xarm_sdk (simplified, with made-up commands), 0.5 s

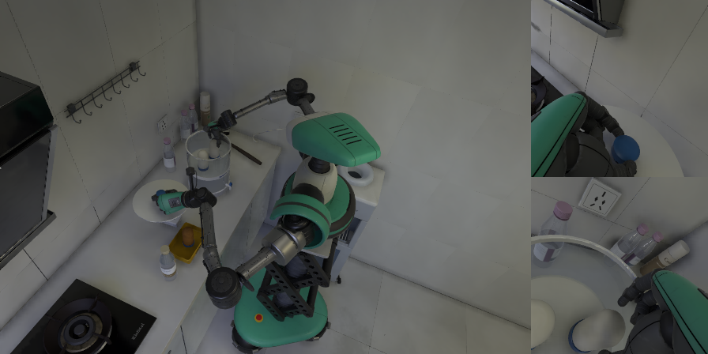R 525 -285 260, -1 0 -100, 81 -59 -1, 39, tips 15 10 124, 15 83 125, 7 44 74, -10 40 66, -22 39 60. L 544 167 346, 63 -52 -58, -64 -77 -1, 18, tips 14 -24 124, 15 -69 125, 6 -45 63, -10 -43 56, -22 -42 51. Base. Camera 21 874 1366, 13 -67 -73, -95 -30 11
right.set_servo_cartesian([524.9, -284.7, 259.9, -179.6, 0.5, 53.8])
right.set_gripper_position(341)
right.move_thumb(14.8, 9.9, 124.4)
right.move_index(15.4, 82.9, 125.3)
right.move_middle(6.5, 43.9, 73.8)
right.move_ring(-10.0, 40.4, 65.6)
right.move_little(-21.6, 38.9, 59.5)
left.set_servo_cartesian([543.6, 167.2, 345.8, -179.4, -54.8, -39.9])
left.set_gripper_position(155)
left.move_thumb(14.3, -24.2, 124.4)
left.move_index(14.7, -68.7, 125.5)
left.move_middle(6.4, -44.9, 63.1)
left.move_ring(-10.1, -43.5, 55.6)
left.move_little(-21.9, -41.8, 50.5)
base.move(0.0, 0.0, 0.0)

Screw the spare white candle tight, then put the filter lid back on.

right.set_servo_cartesian([524.0, -284.1, 259.8, -179.2, -0.1, 108.5])
right.set_gripper_position(342)
right.move_thumb(14.7, 10.0, 124.4)
right.move_index(15.6, 83.7, 125.3)
right.move_middle(6.6, 44.0, 73.6)
right.move_ring(-10.1, 40.1, 66.0)
right.move_little(-21.0, 38.9, 58.9)
left.set_servo_cartesian([543.4, 167.2, 345.7, -179.4, -54.8, -39.9])
left.set_gripper_position(21)
left.move_thumb(16.4, -41.9, 119.7)
left.move_index(17.1, -51.1, 120.6)
left.move_ring(-10.3, -43.7, 55.4)
left.move_little(-21.3, -41.3, 50.8)
